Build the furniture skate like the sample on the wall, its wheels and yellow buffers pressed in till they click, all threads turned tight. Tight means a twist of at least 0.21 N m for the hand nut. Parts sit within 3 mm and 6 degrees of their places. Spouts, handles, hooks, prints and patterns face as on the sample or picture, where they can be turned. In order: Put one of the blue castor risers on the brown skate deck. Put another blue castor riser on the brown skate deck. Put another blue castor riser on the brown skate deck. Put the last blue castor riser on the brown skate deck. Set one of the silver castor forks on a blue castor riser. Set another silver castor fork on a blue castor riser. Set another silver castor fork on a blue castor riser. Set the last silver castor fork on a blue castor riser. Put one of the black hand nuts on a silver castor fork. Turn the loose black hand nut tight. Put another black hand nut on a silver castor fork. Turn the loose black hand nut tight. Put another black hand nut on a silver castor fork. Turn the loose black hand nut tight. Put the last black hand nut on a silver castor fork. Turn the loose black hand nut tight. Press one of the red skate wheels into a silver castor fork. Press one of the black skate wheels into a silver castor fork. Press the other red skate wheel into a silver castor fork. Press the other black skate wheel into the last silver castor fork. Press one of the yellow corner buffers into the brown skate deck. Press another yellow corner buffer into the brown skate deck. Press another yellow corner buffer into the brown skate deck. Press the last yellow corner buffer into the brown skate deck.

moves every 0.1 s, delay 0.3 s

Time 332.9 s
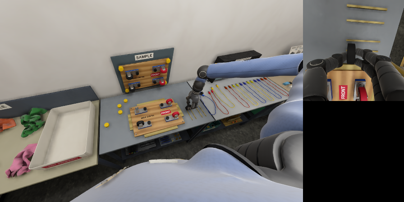C553 R588693381502600493527493404015t500474675i515512678m485512677e664553335

R447488496
R447490495
R447491494
R446490494e464499529
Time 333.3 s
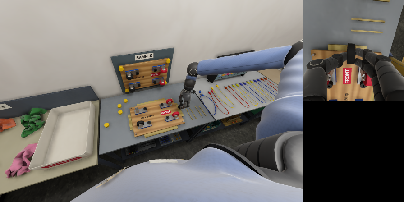C553 R568687380502600494527493404015t500474675i515512678m485512677e654550346

R446490494500500501500e463498528
R447490494e462499527
R447490495e460498525
R446491495
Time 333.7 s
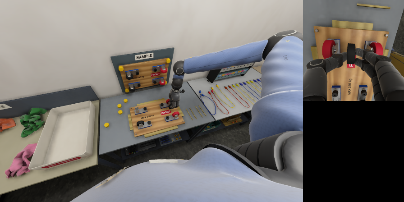C553 R545683378502600494527493404015t500474675i515512678m485512677e638550359

R446490495
R447490494
R447491494e455500518
R447491494e454499517
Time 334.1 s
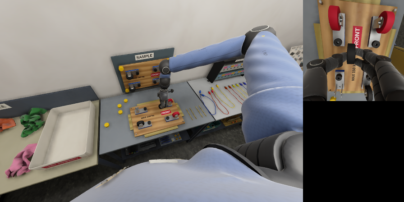C553 R522680376502600493527493404015t500474675i515512678m485512677e620549371

R446490495e453499515
R446491494e454500514
R447492495e453501511
R449494495e455503509
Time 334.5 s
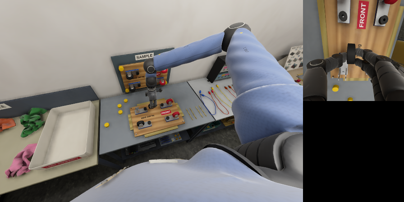C553 R499677374502600493527493404015t500474675i515512678m485512677e599549380

R453497495
R465501495e461485504
R478503497e473485502
R490501498e491495501
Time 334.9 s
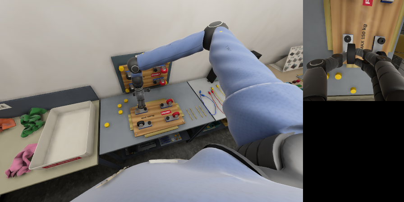C553 R477674372502600493528493404015t500474675i515512678m485512677e577549385

R498501498500500501500
hold
hold
R503500493
